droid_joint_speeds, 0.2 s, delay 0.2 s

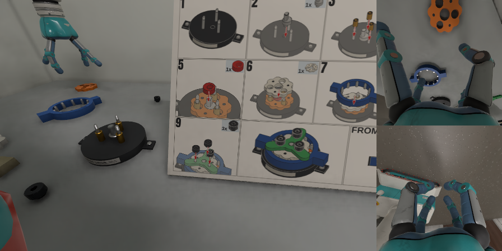R joints -12 51 -101 76 -41 -33 -24, -155 -412 451, -1 0 -100, -89 45 1, 30, tips 0 -22 123, 21 0 123, 0 22 123, -21 0 123. L joints 56 109 -74 91 -70 72 22, 337 636 923, -1 -1 -100, 88 47 -1, 95, tips 0 55 124, 96 0 109, 0 -54 123, -91 0 113. Torso joints 407. Base. Head 34 34. Camera 149 50 1017, 68 47 -57, 56 -83 0

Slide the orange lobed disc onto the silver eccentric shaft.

[-0.01, 0.00, 0.01, -0.01, -0.02, 0.01, 0.01, 0.76, 0.000, 0.000, 0.000, 0.000, 0.000, 0.000, 0.000, 0.000, 0.000, 0.000, 0.000, 0.000, -0.12, -0.56, -0.04, -1.02, 0.05, -0.04, -0.37, 0.24, 0.000, 0.000, 0.000, 0.000, 0.000, 0.000, 0.000, 0.000, 0.000, 0.000, 0.000, 0.000, 0.000, 0.000, 0.000, 0.00, 0.00, 0.00]
